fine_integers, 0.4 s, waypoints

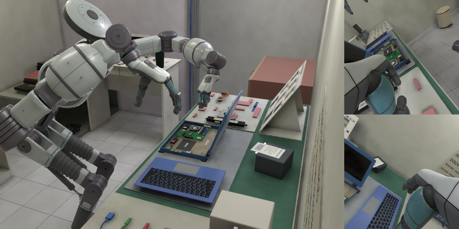R 560 -536 311, 1 0 -100, 97 -25 1, 119, tips 21 -14 152, 30 130 154, 6 130 155. L 718 56 56, 1 -1 -100, 32 95 0, 17, tips 24 -32 133, 25 -84 135, 9 -54 93. Base. Camera 718 -1581 754, -9 91 -41, 100 10 -1
56015,-53584,31100,24736,19244,66,11900,2133,-1357,15192,2993,12958,15361,576,13026,15452,71778,5584,5649,5008,30907,-78,1657,2411,-3222,13294,2539,-8435,13522,889,-5404,9287,0,0,0

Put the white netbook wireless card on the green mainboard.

56020,-53588,31079,24740,19246,62,11900,2124,-1353,15192,2996,12954,15362,572,13023,15453,71676,13781,5153,15131,27680,-107,1680,2412,-3218,13287,2518,-8438,13518,890,-5401,9294,-2,1,1
